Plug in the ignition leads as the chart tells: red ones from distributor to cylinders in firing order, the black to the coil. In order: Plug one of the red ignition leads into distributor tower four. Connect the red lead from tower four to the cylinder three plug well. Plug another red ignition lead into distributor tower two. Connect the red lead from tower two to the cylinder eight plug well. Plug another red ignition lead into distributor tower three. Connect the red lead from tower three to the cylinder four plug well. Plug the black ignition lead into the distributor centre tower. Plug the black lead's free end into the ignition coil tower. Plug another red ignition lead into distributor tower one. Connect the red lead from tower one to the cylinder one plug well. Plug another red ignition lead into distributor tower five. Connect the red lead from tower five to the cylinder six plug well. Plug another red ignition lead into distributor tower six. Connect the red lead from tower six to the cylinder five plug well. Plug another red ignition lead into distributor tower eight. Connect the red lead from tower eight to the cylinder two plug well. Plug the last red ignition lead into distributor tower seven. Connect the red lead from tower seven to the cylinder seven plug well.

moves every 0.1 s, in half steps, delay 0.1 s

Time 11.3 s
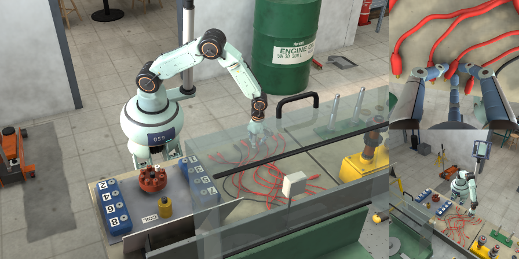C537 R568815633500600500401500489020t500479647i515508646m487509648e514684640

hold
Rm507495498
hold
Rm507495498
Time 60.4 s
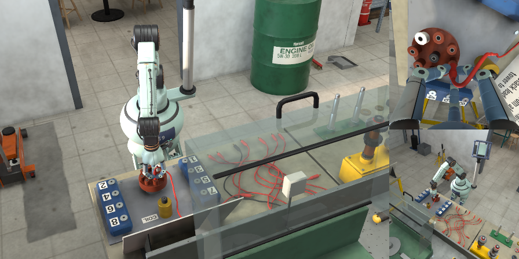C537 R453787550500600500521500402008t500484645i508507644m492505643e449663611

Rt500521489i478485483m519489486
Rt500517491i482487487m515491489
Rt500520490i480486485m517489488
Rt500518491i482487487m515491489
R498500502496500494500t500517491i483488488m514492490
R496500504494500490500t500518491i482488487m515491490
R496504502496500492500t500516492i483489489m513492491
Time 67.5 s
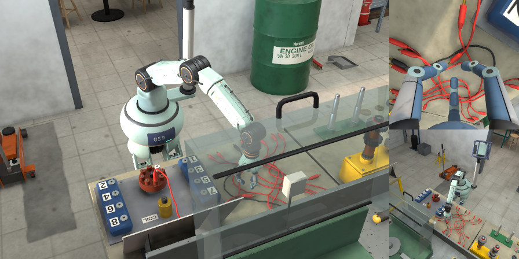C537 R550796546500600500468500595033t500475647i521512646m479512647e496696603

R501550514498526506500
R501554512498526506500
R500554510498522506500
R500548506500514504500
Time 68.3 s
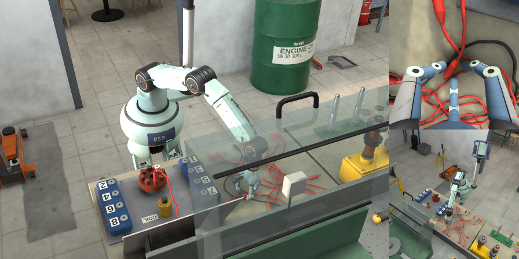C537 R550815549493600500493500600036t500474647i523513647m478513646e501707601

hold
R496512498
hold
Rt500505500i496498500m497501502
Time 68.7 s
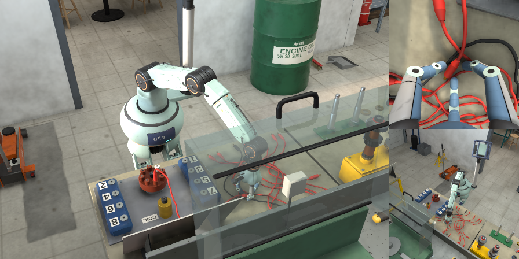C537 R550815549494600500493500600036t500474647i523513647m478513645e501707601

R496508498
Rt500505500i496498500
R496506500t500505500i496497500
Rt500505500i496497500
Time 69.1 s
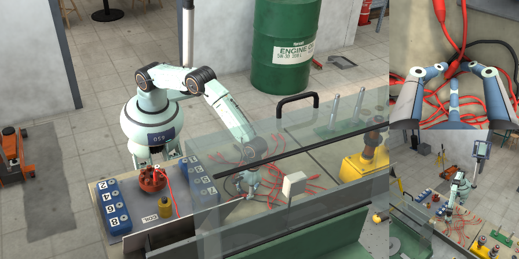C537 R550815549494600500493500600031t500478647i519511647m478513645e501707601

Rt500505500i496497500
Rt500501499i499499499m499501501
Rt500511495i486492493m512493496
Rt500521489i475485484m524487488
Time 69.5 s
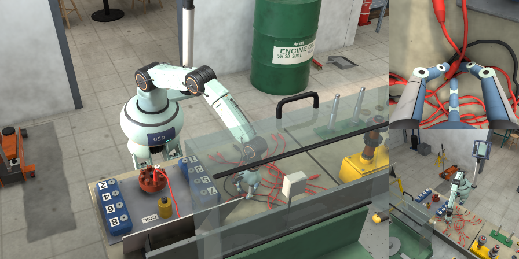C537 R549815549494600500493500600027t500481647i517510647m477513645e501706601

Rt500527484i468481476m531483481
Rt500525485m526485483
R500504500t500525485i475479478m518487487
Ri479479480
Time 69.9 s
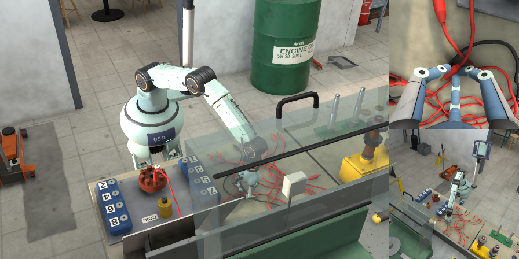C537 R549815549493600499493500600011t500485645i505512643m494509640e501707601

Rt500526485i481480482
hold
hold
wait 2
R498478502
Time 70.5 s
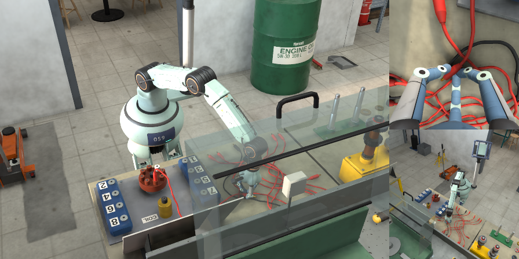C537 R549815549493600499493500600010t500485645i504511642m493509640e501707601

R494450502
R488414505500500502500t500524487i483481485m512487491
R478394509500500506500t500519491i488484490m507490495
R472386511500500510500t500520490i487483489m508490494
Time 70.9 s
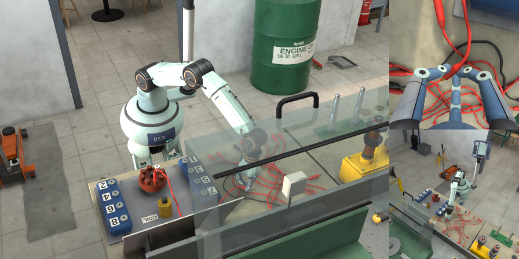C537 R547801550492600499493500600010t500485646i504511643m493509641e499699603

R465388514501500512500t500523487i484482485m511488491
R453394520499500516500t500525485i481480482m514487489
R439406527499500522500t500526483i480480480m515486487
R423432534499502530500
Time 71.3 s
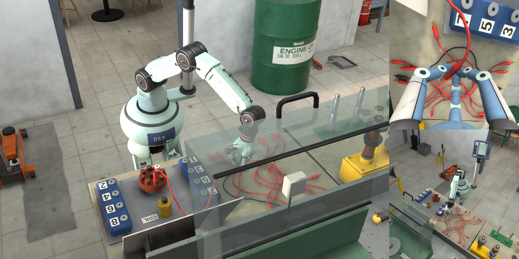C537 R538778554482598498493501600010t500485646i504511643m493509641e493683610

R410458538500502536500t500526484
R400482543498500540500
R394502545498502542500
R394514543498502546500
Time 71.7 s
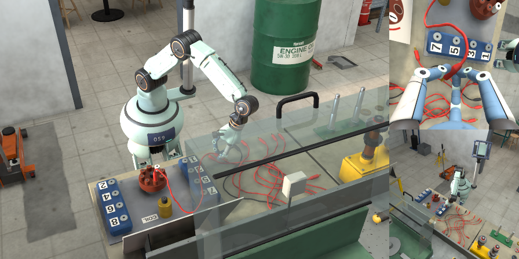C537 R517770563457590497494501600010t500485646i504511643m493510641e488673616

R398518543498502550500
R412520538498502550500
R425522534498500552500
R449526524499500554500
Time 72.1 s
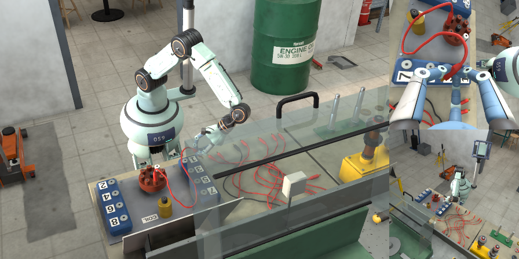C537 R495773571428569496495500600010t500485646i504511643m493510641e488673617

R469528513499500554500
R480540509498500550500
R488552507498500542500t500520489i486483487m509489493
R494554504497500530500t500518490i488484489m507490494
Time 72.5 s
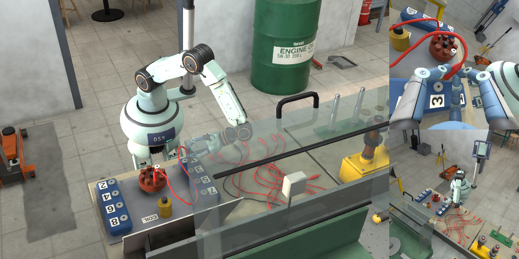C537 R487779574407537496495500600010t500485646i504511643m493510641e499687612

R496548502499500518500
R498530500498500508500t500519490
hold
R500500500500500500500
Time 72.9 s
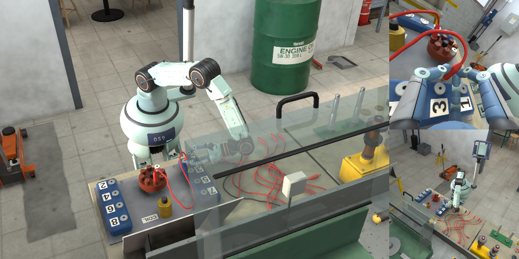C537 R487787574403526495495500600010t500484646i504511643m493509641e505701608

hold
hold
hold
hold
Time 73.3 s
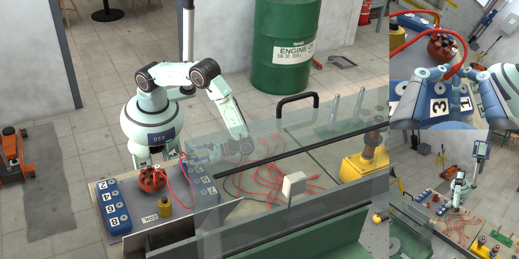C537 R487787574403526495495500600010t500484646i504511643m493509641e505701608

R502506502t500518490i490485490m505492495
R506512506t500516492i492487492m503493497
R510516508t500514493i494488494m501494498
R512518507t500513494i495488495m500495499
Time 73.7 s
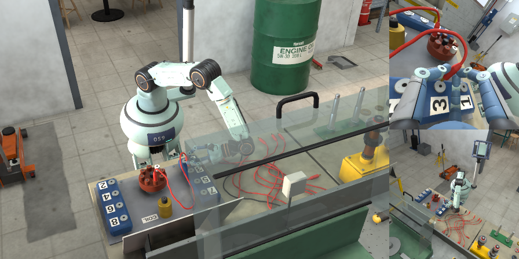C537 R488789575403526495495500600010t500484646i504511643m493509641e506703608

R508518506t500512494i496489495m500495499
R500518504t500511495i496489496m500496500
R496514504i497490496m499497500
R496510502
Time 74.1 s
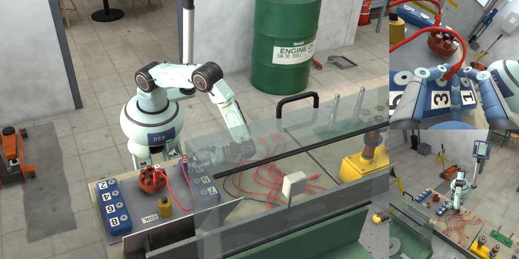C537 R489793576403526495495500600011t500484647i505511644m491509642e508706608

R502506498t500511495
R506504494t500512495i495489495m501497499
R510504492t500513494i493489494m502496498
R510502490t500514493i492488493m504495497
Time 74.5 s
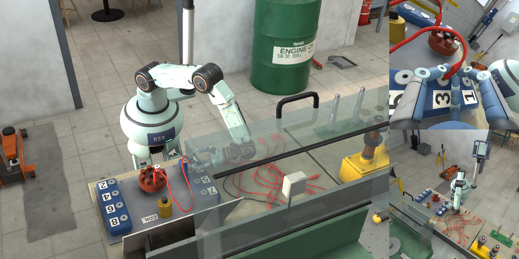C537 R489794576403526495495500600011t500484647i505511644m491509642e508707608

R510504490
R510504492i491489493
R506506496i493489494m501493498
R500506498
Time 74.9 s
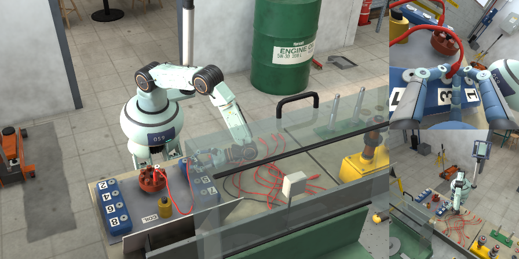C537 R491794574403525495495500600011t500484647i506510643m493510641e508709607

R498508500
R498508502
R496508502
R496506500
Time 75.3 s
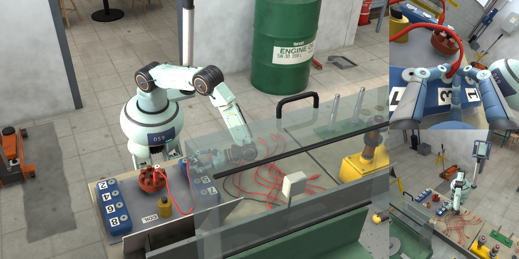C537 R491795574403525495495500600010t500484647i507509644m493510641e509709607

R496504500
R496504500
hold
R500504500
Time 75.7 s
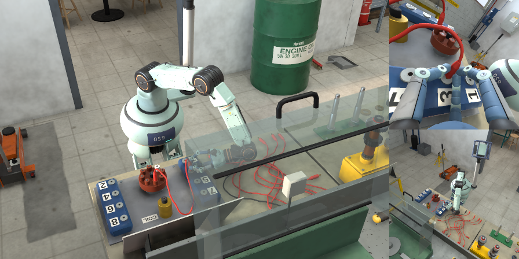C537 R490795574403526495495500600010t500484647i507509644m493510641e508709607

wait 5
Rt500512494i493492495m500496499
R500502500t500504497i501497499m495499502
R500502500500500498500t500495499i510502502m489503505
Rt500492500i513504503m488504505
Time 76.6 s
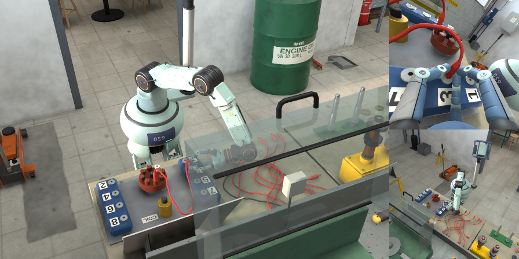C537 R490795574404526495495500600012t500483646i508510644m492510642e508709607

R500502500502500494500t500492500i514504503m486504505
R500502500502502490500i510502502m486503504
R500500500499502484500t500499500i504500500m487502503
R500498500499502478500m488500502
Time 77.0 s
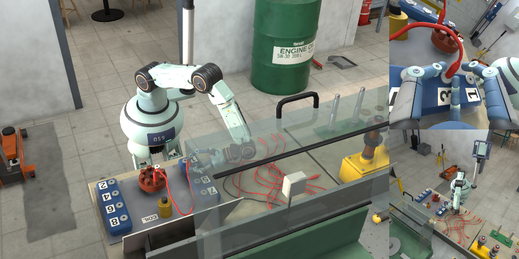C537 R490795574405532496496500600032t500475646i521513647m482514647e507707607

R498494498501504470500i499499500m491499501
R496494498500506464500
R496494498500508462500m495498500
R496494498500510464500
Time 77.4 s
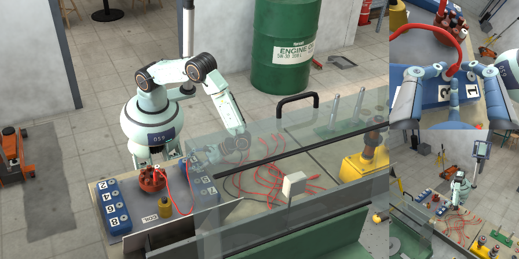C537 R490795574416554499499500600035t500476646i521512647m476514648e501695608

R496494498500510464500m498498500
R496496498498510462500m502499500
R496496498496512464500m505500499
R494496500496514464500m506500499
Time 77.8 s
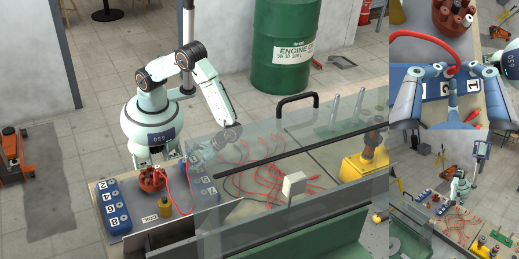C537 R489795574434575504507500600035t500476646i521512647m474512647e492683610

R494496500496516464500
R494496498496516466500
R496498500494518466500
R496498500493518468500
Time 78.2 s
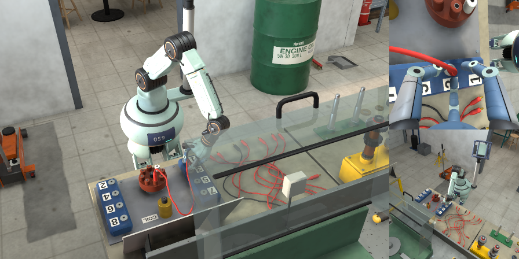C537 R489794574456590508519500598032t500476646i521512647m479512647e481673612

R494498500493518468500
R494500500493520468500
R496500502491520470500
R496500502491518474500
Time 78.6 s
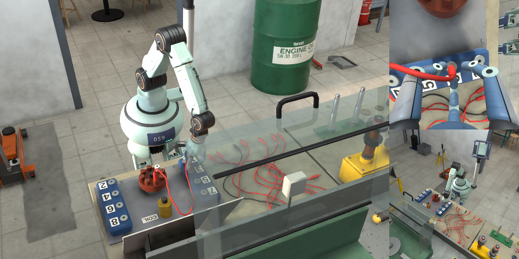C537 R489794574480598507534500594032t500476646i521512647m479512647e472666615

R496500502491516478500
R496500500491514480500
R498500500493510486500
R498500500496506490500
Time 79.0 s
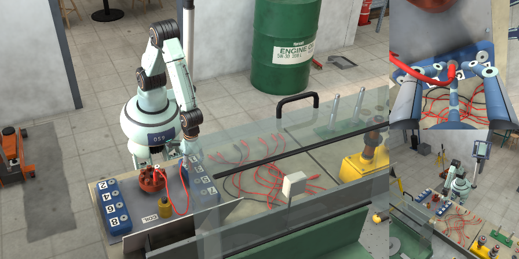C537 R488794574497600501545500590032t500476646i521512647m479512647e466662618

hold
R500500500500502498500
Rt500500501
hold
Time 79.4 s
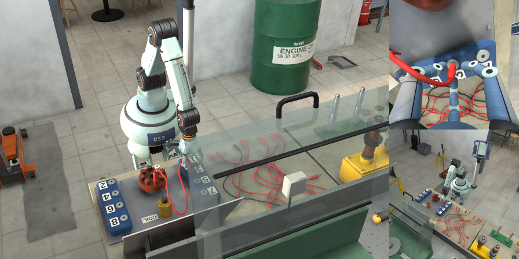C537 R489795574500600500547500588032t500476646i521512647m479512647e465661618

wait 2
R502500498t500507500i495497500m505497500
R506500496t500507499i491495500m509495500
R506500496t500507499i496497500m504498500
Rt500505500i495497500m505498500
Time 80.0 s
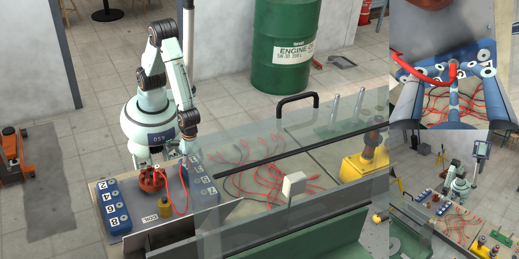C537 R489794574500600500547500588024t500481647i518510647m482510647e465661618

Rt500504499i496497498m504498498
Rt500513494i484491491m516491491
Rt500520489i475486483m524486484
Rt500518491i478487486m518489489
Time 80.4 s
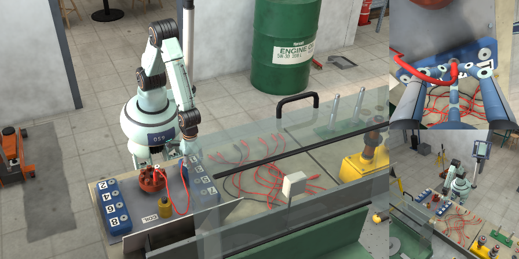C537 R489794573500600500547500588012t500485646i513508646m489506645e465661618

Rt500514493i483489490m512493493
Rt500511495i486491492m509495495
Rt500510495i487491492m508495495
Ri488492493m507496496
Rt500509496i489492494m506496497
Rt500508496i490493494m506497497
Ri490493495m505497498
R500500502494500502500i491493495
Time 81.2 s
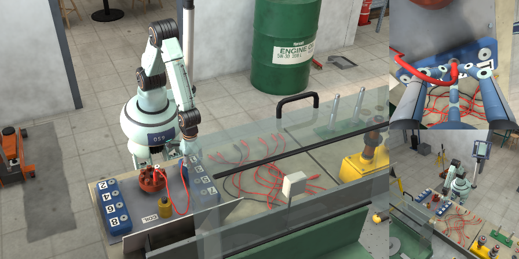C537 R489795573500600500547500588010t500486646i512508646m491505644e465661618

R502502504490500504500t500507497
R502504504i491494495m504498497
R502510502498500500500m505497497
R500516500t500508496i490493495
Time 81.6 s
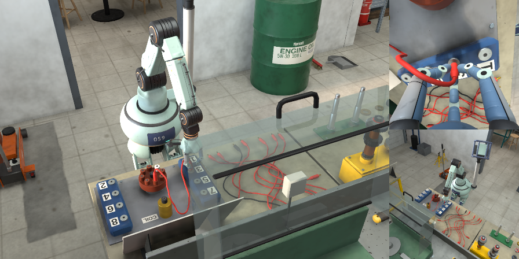C537 R490795574498600496547505588011t500485646i513508646m491505644e466661619

R500520500t500510496i489492494m507496497
R500526500t500511495i486491492m510495495
R500530500t500513494i484489491m511494494
R500532502i484489490m512493493
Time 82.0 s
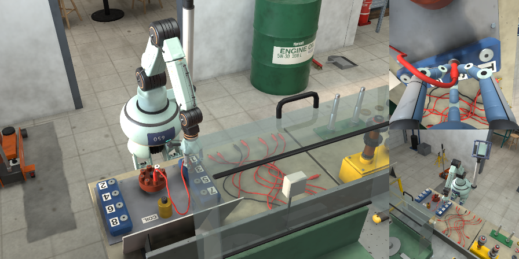C537 R490796574498600495546505588009t500486646i512508645m491505643e467661618

R498528502t500514493
R498528502t500515492i482488489m514493492
Rt500517491i481487488m516492490
Rt500520490i478485486m519490488
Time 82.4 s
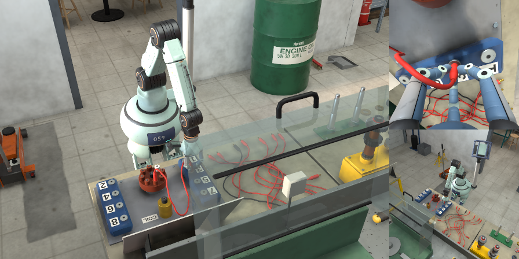C537 R490797573498600495547506588009t500486645i511508644m492504642e467662617

Rt500522488i475484483m521489486
Ri474483482m522489485
hold
Ri475483482
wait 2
R496516502508500498500t500515492i482488489m514493491
R496508502512500497500t500501498i497496498m500501500
R498506502508500498500t500491501i509503502m489508504
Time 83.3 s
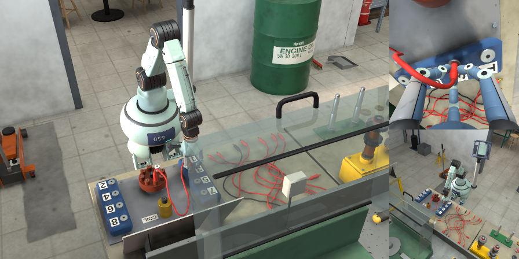C537 R490797573499600498546503589009t500486645i511509644m491504643e467662617

R498504502t500490501i511504502m487509504
Rt500490502i512504503m487509504
R500500500t500493501i506503501m494504501
R500494500t500495501i501501500m499501500
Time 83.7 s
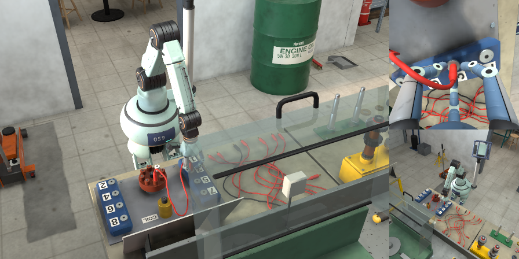C537 R490798574500600500546500589033t500476646i521512647m479512647e467663616

R500486500i499500500
R498464500t500499500
R498440500t500501500
R500410500
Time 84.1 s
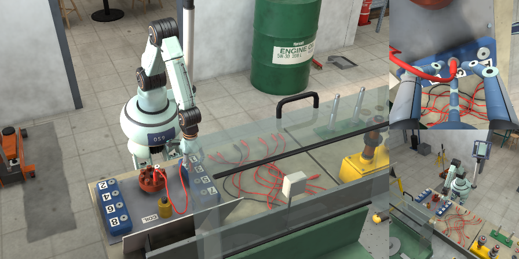C537 R489792574500600500546500589035t500472647i521512647m479512646e465661619

R500384500500502500500t500502500
R502372504500506500500t500502500
R510376510502512500500t500502500
R525404521502532500500t500502500
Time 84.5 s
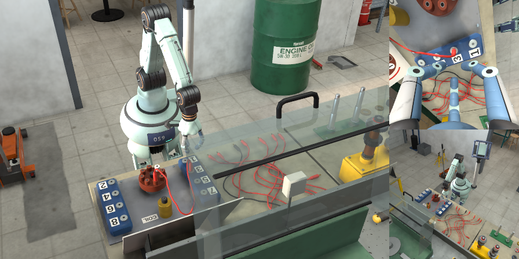C537 R490766574500600499549500587033t500475647i521512647m479512646e458652634

R540436532500550500500
R546472540500560500500
R546500544502562500500
R546514542502562500500
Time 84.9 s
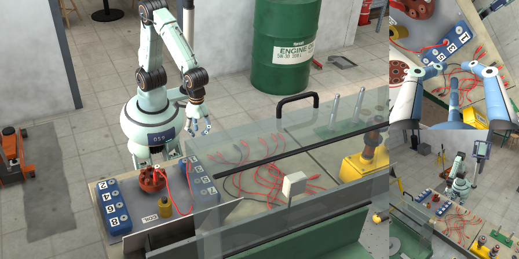C537 R498755582500600499578500563032t500476647i521512647m479512646e455648643

R546516540500562500500
R546518540500564498500
R544522542500564498500
R542526540500564498500
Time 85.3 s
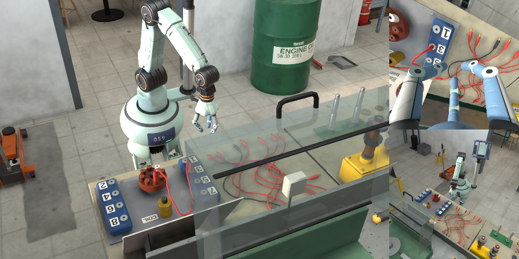C537 R508758591500600499598501520032t500476647i521512647m479512646e457648644

R542528538502564498500
R542530536502562498500
R540532538500562498500
R540530538500562498500
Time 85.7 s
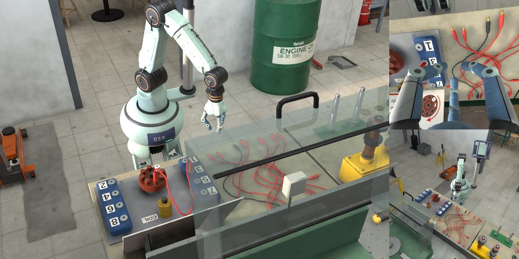C537 R518765600500600500596500472032t500476647i521512647m479512646e462650642

R538530538500564498500
R540532536500564498500
R540532536500564498500
R540530538500564498500
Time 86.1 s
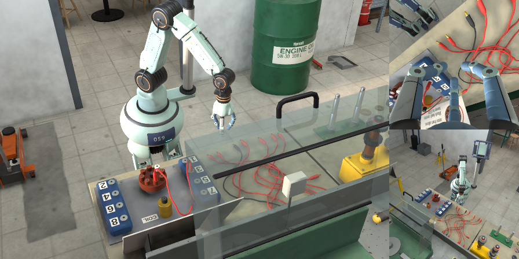C537 R526772608500600499572500430032t500476647i521512647m479512646e468652641

R538530538502562498500
R538530538502562498500
R538530538500562500500
R538532540500564500500
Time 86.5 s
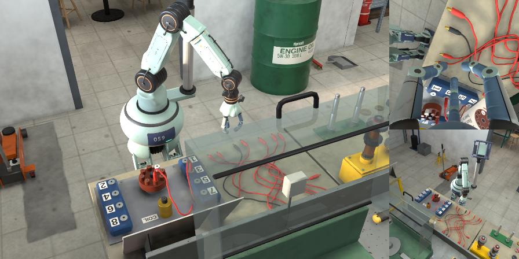C537 R535778617500600500531500405032t500476647i521512647m479512646e476655640

R538530540500564498500
R538530540500564498500
R538532540500562498500
R538532540500562498500
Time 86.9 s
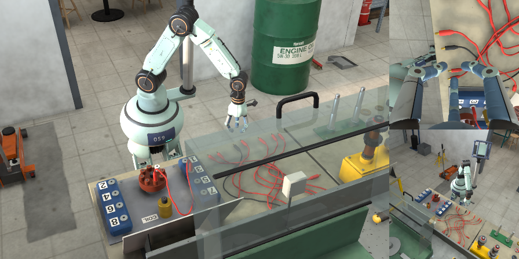C537 R543785626499600500484500401032t500476647i521512647m479512646e485659641

R538530538500562498500
R536528536502558498500
R532524533502552498500
R523520527500540500500
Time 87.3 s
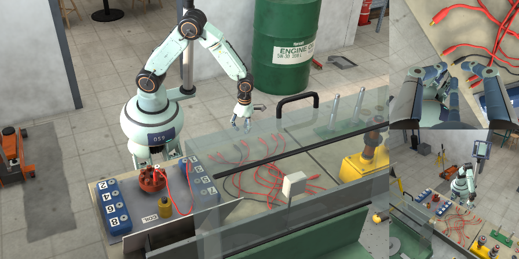C537 R551792634500600500442500418032t500476647i521512647m479512646e494663643

R517514519500528500500
R508506510500514498500
R502502502500504498500
hold
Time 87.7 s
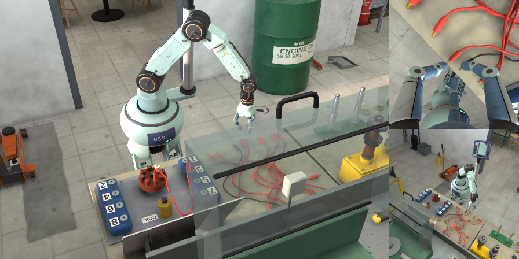C537 R554794637500600500429500430032t500476647i521512647m479512646e498666644

hold
hold
R498514498500508500500t500498500i501501500m499501500
R496530496500516500500
R494544494500524500500
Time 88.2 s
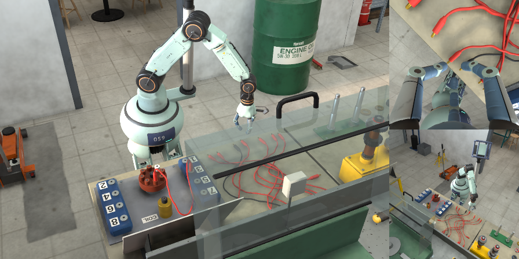C537 R554795637500600500427500432033t500476647i521512647m479513646e498666644

R496552492500528500500m499500500
R496556494500526500500
R496554496500522500500
R496548496500516500500
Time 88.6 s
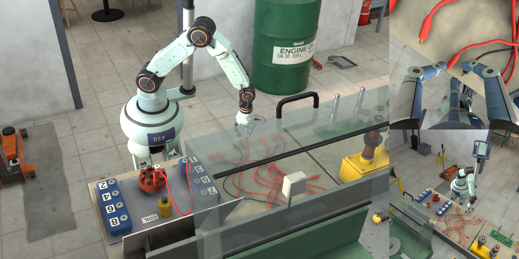C537 R553806636500600500415500447035t500474647i522513647m478513646e504672642

R498540498
R500530500500502500500
R500522500
hold
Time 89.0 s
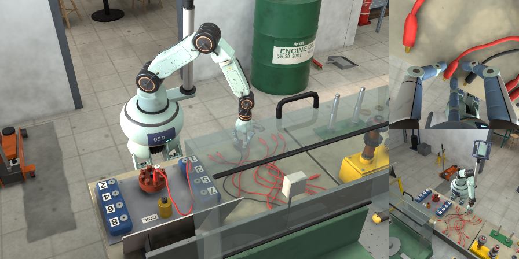C537 R553815635499600500412500453035t500474647i522513647m478513646e509678640

R498506500t500499500i501500500
R498506500500500500500i501500500
hold
hold
